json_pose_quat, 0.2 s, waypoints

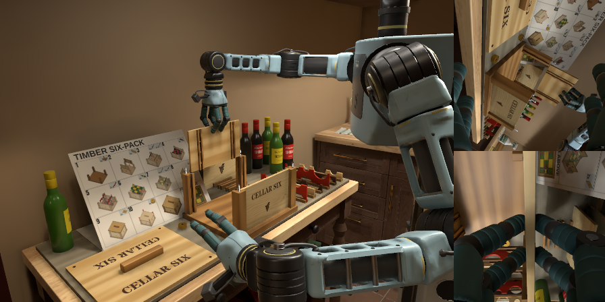R 546 -180 300, 1 -1 -100, 87 -50 2, 1, tips 19 -8 130, 19 9 131, -19 9 131, -19 -8 131. L 391 332 171, 61 -73 -32, 49 3 87, 112, tips 19 66 131, 19 -66 131, -19 -66 131, -19 66 131. Base. Camera 222 889 533, 25 -93 -27, -97 -25 -3
{"right": {"position": [0.546, -0.180, 0.300], "rotation": [0.009, 0.866, 0.500, 0.002], "gripper": 0.001, "thumb": [0.019, -0.008, 0.130], "index": [0.019, 0.009, 0.131], "middle": [-0.019, 0.009, 0.131], "ring": [-0.019, -0.008, 0.131]}, "left": {"position": [0.391, 0.332, 0.171], "rotation": [0.578, 0.692, 0.424, 0.085], "gripper": 0.112, "thumb": [0.019, 0.066, 0.131], "index": [0.019, -0.066, 0.131], "middle": [-0.019, -0.066, 0.131], "ring": [-0.019, 0.066, 0.131]}, "base": [0.000, 0.000, 0.000]}

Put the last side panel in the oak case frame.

{"right": {"position": [0.546, -0.179, 0.294], "rotation": [0.011, 0.866, 0.500, 0.002], "gripper": 0.000, "thumb": [0.019, 0.015, 0.117], "index": [0.019, -0.028, 0.103], "middle": [-0.019, -0.028, 0.103], "ring": [-0.019, 0.027, 0.104]}}
